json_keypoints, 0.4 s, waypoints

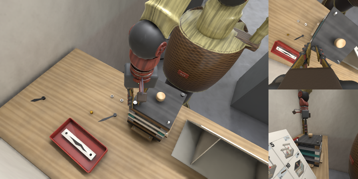R 562 -64 195, -1 -1 -100, -63 78 0, 20. Base. Camera 813 66 695, -48 -27 -83, -60 80 8
{"arm": {"points": [562.8, -63.7, 315.4, 574.6, -79.9, 195.4, 549.5, -49.0, 195.4]}, "base": [0.0, 0.0, 0.000]}

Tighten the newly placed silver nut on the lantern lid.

{"arm": {"points": [562.0, -64.3, 315.9, 581.4, -62.5, 195.8, 541.8, -66.8, 195.9]}}
